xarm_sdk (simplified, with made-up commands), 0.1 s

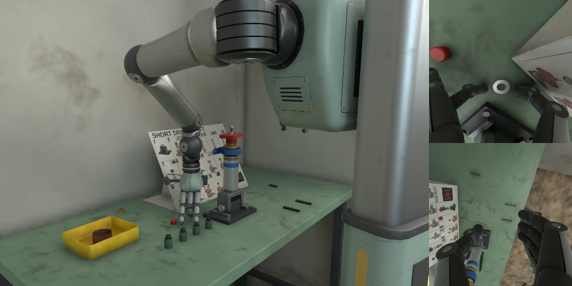R 458 -309 279, 0 0 -100, -85 -53 0, 63, tips 0 -41 144, 23 40 146, 0 40 146, -23 39 147. L 521 99 3, -1 0 -100, 82 -58 -1, 39, tips 0 30 129, 23 -103 129, 0 -28 131, -23 -103 129. Base. Camera -437 635 423, 83 -54 -16, -55 -84 0
right.set_servo_cartesian([457.5, -308.5, 279.0, -179.8, 0.0, -58.3])
right.set_gripper_position(425)
right.move_thumb(0.0, -41.2, 144.5)
right.move_index(23.0, 39.5, 146.3)
right.move_middle(0.0, 39.5, 146.4)
right.move_ring(-23.0, 39.4, 146.6)
left.set_servo_cartesian([521.1, 99.1, 3.2, -179.5, 0.7, 54.6])
left.set_gripper_position(266)
left.move_thumb(0.0, 29.6, 129.1)
left.move_index(23.0, -102.9, 129.0)
left.move_middle(0.0, -27.6, 131.0)
left.move_ring(-23.0, -102.9, 129.0)
base.move(0.0, 0.0, 0.0)

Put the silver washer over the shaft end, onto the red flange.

right.set_servo_cartesian([457.3, -308.5, 279.1, -179.8, 0.0, -58.3])
right.set_gripper_position(430)
right.move_thumb(0.0, -41.7, 144.5)
right.move_index(23.0, 39.9, 146.4)
right.move_middle(0.0, 39.9, 146.5)
right.move_ring(-23.0, 39.8, 146.6)
left.set_servo_cartesian([520.7, 99.1, 1.6, -179.7, 0.6, 54.6])
left.set_gripper_position(262)
left.move_thumb(0.0, 29.3, 129.3)
left.move_index(23.0, -102.0, 129.5)
left.move_middle(0.0, -26.6, 130.9)
left.move_ring(-23.0, -102.0, 128.8)
